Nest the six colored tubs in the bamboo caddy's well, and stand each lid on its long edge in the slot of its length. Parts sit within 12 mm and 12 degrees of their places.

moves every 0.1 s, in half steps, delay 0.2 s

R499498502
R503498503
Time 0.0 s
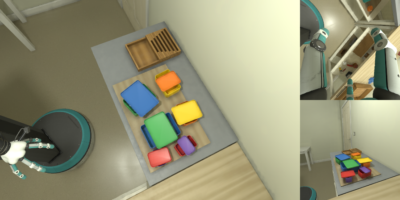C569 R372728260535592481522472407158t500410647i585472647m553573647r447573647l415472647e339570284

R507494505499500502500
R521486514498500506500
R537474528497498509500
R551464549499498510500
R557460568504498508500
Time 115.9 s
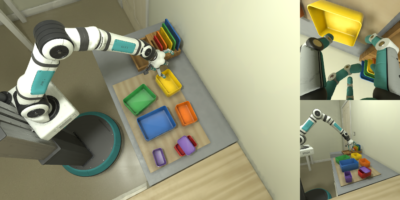C569 R529737394550585518510474596135t500424647i568478647m542558647r454563647l517506613e427621344

R533498363540568514500
R531496367543566511500
R527496372544562509500
R527496380544558509500
R525498386544556509500
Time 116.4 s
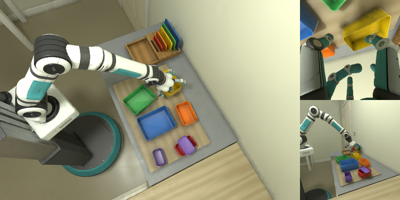C569 R539736358548586518567451556135t500424647i568478647m542558647r454563647l517506613e431619329

R524498388544554507500
R527498380551554507500
R528498370559556508500
R531498362562556511500
R531500362560550510500
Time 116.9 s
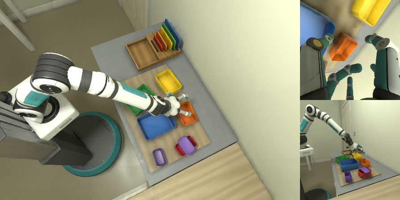C569 R546736327553580528585447492135t500424647i568478647m542558647r454563647l517506613e434621314

R529506366548538508500
R527510374536528506500
R521516397524518504500
R515522425512510502500
R509522456504504499500
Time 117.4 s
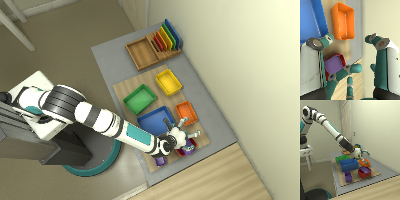C569 R555737292560569541574473439135t500424647i568478647m542558647r454563647l517506613e441632293

R503518478
R501512492
R499506497
hold
hold
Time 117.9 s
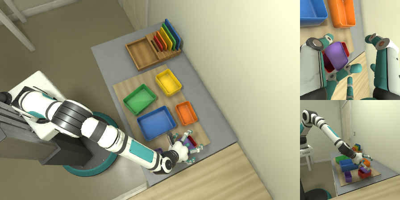C569 R558743280561567543572477434135t500424647i568478647m542558647r454563647l517506613e445640287

hold
hold
hold
R497498503
R496498505
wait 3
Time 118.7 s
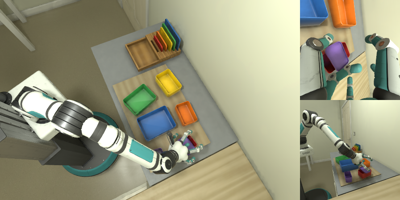C569 R558743281561567543571477434135t500424647i568478647m542558647r454563647l517506613e445640287

Rt500509500i486505501m492489501r505493501
Ri484506501m490486501
Ri484505500m490486500r505494500
Ri485505499m490486499r503496499
Ri489503499
hold
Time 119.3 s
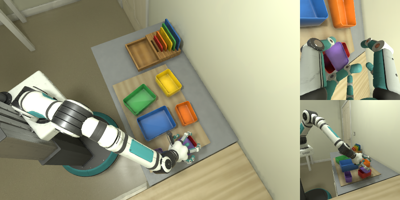C569 R558743281561567543571477434112t500432647i552483647m532545648r459556647l517506613e445640287

Ri496501500
hold
hold
R499510497
R499524497500502500500
R497534497
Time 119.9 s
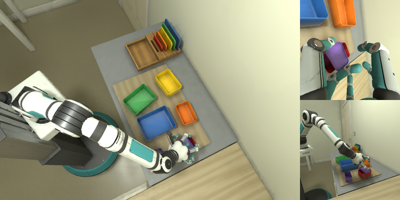C569 R558743281561567543571477434104t500433647i543486647m527537647r460554647l517506613e445640287

R496536499
R498532499
R497528501
R497520501
R497512501
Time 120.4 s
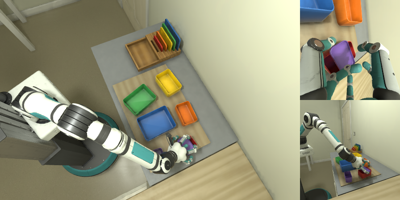C569 R558752280561567542571477433104t500433647i543486647m527537647r460554647l517506613e447645285

hold
hold
hold
Rt500510500r507490500
hold
hold
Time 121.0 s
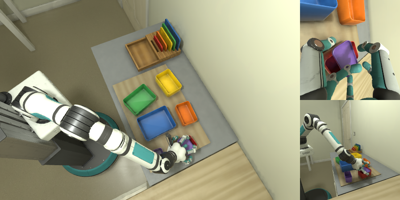C569 R558755280561567542571477433104t500433647i543486647m527537647r460554647l517506613e448647285

Rt500504500r504495500
Rt500507499r506492500
Rt500509498r508489499
Rt500511498r508486499
Rt500513498r507484498
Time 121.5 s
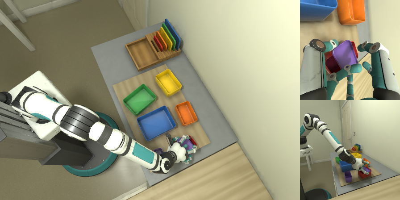C569 R558755280561567542571477433094t500440647i543486647m527537647r466548647l517506613e448647285

Rt500514499r505483498
Rt500515499r503482498
hold
hold
R497488501
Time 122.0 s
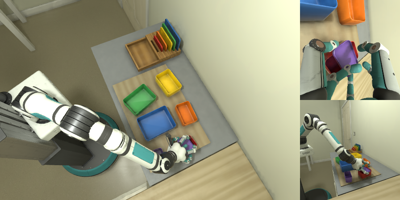C569 R558755280561567542571477433092t500442646i543486647m527537647r466548647l517506613e448647285

R497474501
R495454509498498499500
R490438522496494499500
R483430555490486499500
R476434589483478500500
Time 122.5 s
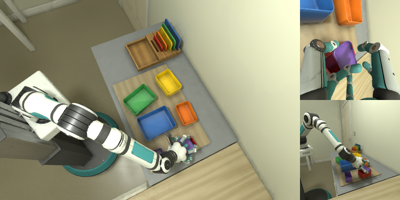C569 R558750281561567542571477434093t500443647i543486647m527537647r463548647l517506613e447643286

R468450616473466505500
R464468629463456508500
R462482635454448505500
R462488635446444503500
R462492635445442500500
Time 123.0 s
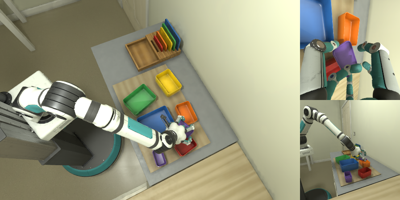C569 R551736305549577541585467459093t500443647i543486647m527537647r463548647l517506613e440628300

R462492635444440496500
R460494634446438490500
R457494635448436486500
R458494634451436483500
R458494634456434481500
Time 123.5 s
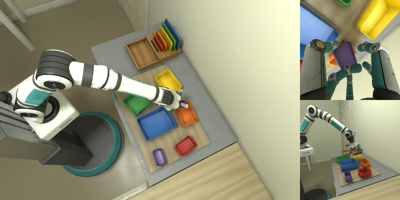C569 R541735340535591521588460527093t500443647i543486647m527537647r463548647l517506613e434621321

R458496634459434477500
R459496632462432476500
R459496632467432474500
R459496630469432472500
R457496629473432474500
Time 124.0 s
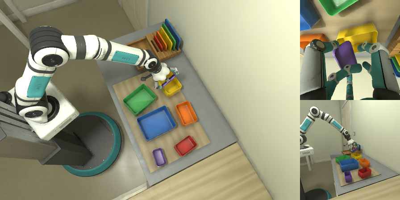C569 R530734376545589507545470584093t500443647i543486647m527537647r463548647l517506613e426618338

R459496630476432473500
R460498628479434474500
R460500628481434474500
R464504627485438476500
R467514626488444481500
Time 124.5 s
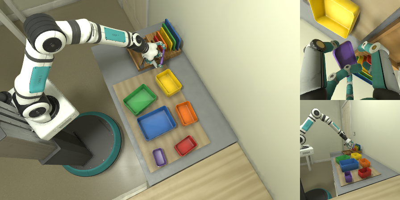C569 R519733411559579519481490598093t500443647i543486647m527537647r463548647l517506613e420619350

R472532617492456487500
R480546601494468492500
R489556568497480497500
R500554538498490499500
R504540514497496501500
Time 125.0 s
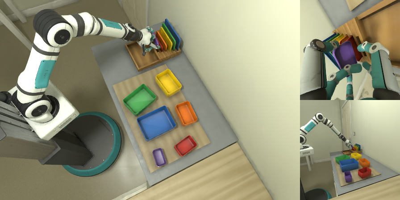C569 R510740444557573538439507579093t500443647i543486647m527537647r463548647l517506613e421628364

R503522503
R503510497
R501504496
hold
hold
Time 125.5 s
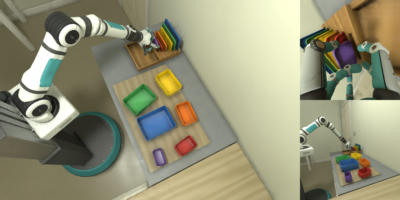C569 R510750450555574539435508576093t500443647i543486647m527537647r463548647l517506613e425635369

hold
R499500496
R501500492
hold
hold
hold
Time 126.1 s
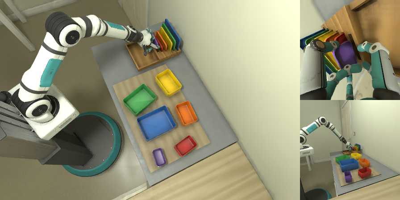C569 R511750449555574539435508576093t500443647i543486647m527537647r463548647l517506613e425636369

R499502491499498504500
R499502489499494508500
R503498492501492509500
R504498495
R501502496
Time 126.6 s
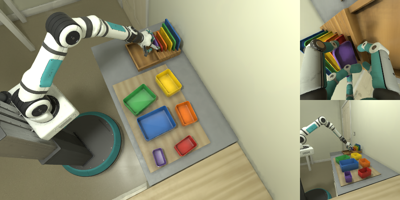C569 R510751448552575540434507575093t500443647i543486647m527537647r463548647l517506613e426635368

R499506497
R499508497
R499508496
R499508496
R501508492
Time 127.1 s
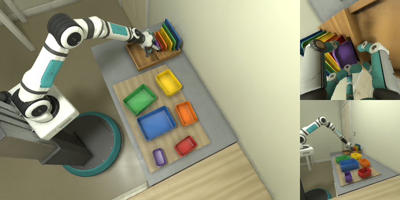C569 R511752448550576541432505573093t500443647i543486647m527537647r463548647l517506613e427636368

R501510490
R501506490
hold
hold
hold
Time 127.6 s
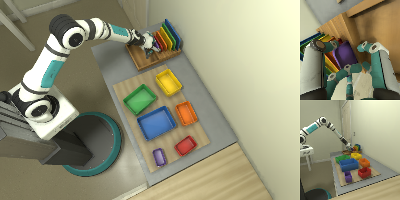C569 R512755447550577541432505573093t500443647i543486647m527537647r463548647l517506613e428637368

R499506497
R499514497
R497520501495500496500
R496520505488500492500
R494522506484500490500
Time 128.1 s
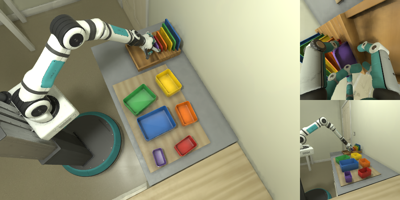C569 R512756447550577541432505573093t500443647i543486647m527537647r463549647l517506613e428638368

R494518506486500493500
R497514503
R498508499
R499504496
hold
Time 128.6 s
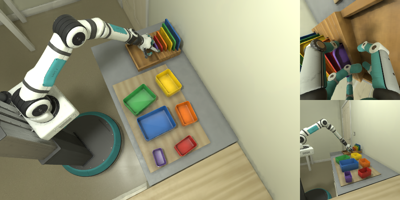C569 R511762449554578533433517572093t500444647i543486647m527537647r463549647l517506613e427643373

hold
hold
Rt500481499r493509500
Rt500473497r491512499
Rt500473496r490514498
Rt500491498r497506499
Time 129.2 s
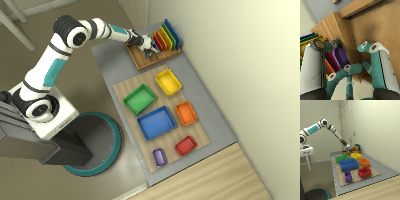C569 R511762449554578533433517572099t500436647i543486647m527537647r461550647l517506613e428643373

Rt500508502r503498500
Rt500514503r506495501
Rt500511502
Rt500506501
Rr501498500
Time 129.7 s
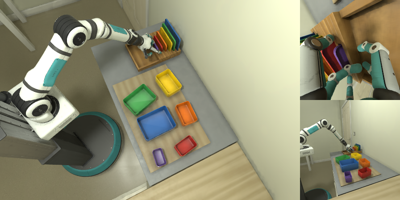C569 R511762449554578533433517572109t500428646i543486647m527537647r458557646l517506613e428643373

Rr501499500
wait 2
R497484497
R496468494
R494452494
R494446494
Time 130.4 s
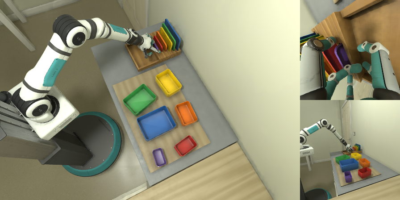C569 R510761449554578533433517572105t500432647i543486647m527537647r460555647l517506613e427642373

R493450495
R493460495
R498478495
R499490496
hold
